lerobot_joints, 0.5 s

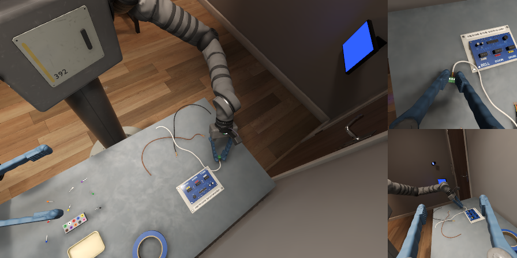R joints -5 23 44 142 -98 101 -60, 337 -235 339, 46 89 -7, 89 -46 -3, 124. L joints 44 44 -55 103 -147 79 -15, 587 175 27, 38 -32 -87, -65 -76 0, 14. Camera 574 -141 769, -18 42 -89, 78 62 13
{"right_j1.pos": -5.4, "right_j2.pos": 23.2, "right_j3.pos": 43.9, "right_j4.pos": 142.0, "right_j5.pos": -98.2, "right_j6.pos": 100.8, "right_j7.pos": -59.7, "right_grip.pos": 100, "left_j1.pos": 43.6, "left_j2.pos": 44.3, "left_j3.pos": -54.7, "left_j4.pos": 103.0, "left_j5.pos": -146.6, "left_j6.pos": 78.5, "left_j7.pos": -15.1, "left_grip.pos": 11}

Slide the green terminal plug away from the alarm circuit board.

{"right_j1.pos": -5.4, "right_j2.pos": 23.2, "right_j3.pos": 43.9, "right_j4.pos": 142.0, "right_j5.pos": -98.2, "right_j6.pos": 100.8, "right_j7.pos": -59.7, "right_grip.pos": 100, "left_j1.pos": 49.3, "left_j2.pos": 45.2, "left_j3.pos": -57.5, "left_j4.pos": 92.8, "left_j5.pos": -125.1, "left_j6.pos": 77.7, "left_j7.pos": -51.3, "left_grip.pos": 0}
